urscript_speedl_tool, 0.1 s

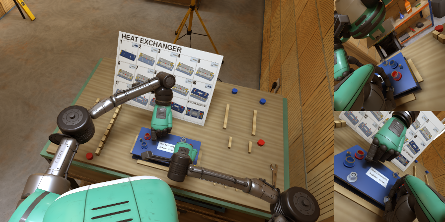R 71 835 383, 0 100 0, 28 0 96, 4, tips 17 33 106, 18 59 108, 7 44 63, -10 42 57, -22 41 52. L -9 835 501, 0 100 0, 10 0 99, 3, tips 17 -33 106, 20 -59 109, 7 -45 63, -10 -41 57, -22 -41 52. Base. Camera 907, 3 81 59, 100 -4 0

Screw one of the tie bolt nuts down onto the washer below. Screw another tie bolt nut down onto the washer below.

speedl(in_tool([-0.006, 0.001, 0.001, 0.11, 0.04, -1.59]), a=5) # right
rq_move(235) # right
set_thumb([0.000, 0.000, 0.000]) # right
set_index([-0.001, 0.024, 0.001]) # right
set_middle([0.000, 0.000, 0.000]) # right
set_ring([0.000, 0.000, 0.000]) # right
set_little([0.000, 0.000, 0.000]) # right
speedl(in_tool([-0.009, 0.010, 0.001, 0.01, 0.01, -1.54]), a=5) # left
rq_move(236) # left
set_thumb([-0.004, 0.022, 0.014]) # left
set_index([-0.003, -0.010, 0.001]) # left
set_middle([0.000, 0.000, 0.000]) # left
set_ring([0.000, 0.000, 0.000]) # left
set_little([0.000, 0.000, 0.000]) # left
set_base([0.000, 0.000, 0.00])
